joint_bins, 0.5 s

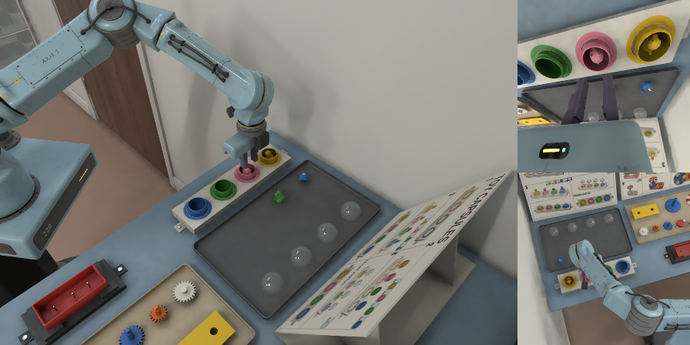R joints -50 65 -61 82 36 79 -6, 631 188 81, 1 -1 -100, 59 81 0, 23. Torso joints 512. Base. Camera 755 -503 742, -11 69 -71, 99 15 -1

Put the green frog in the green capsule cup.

135 145 117 117 159 75 113 101 129 128 128 128
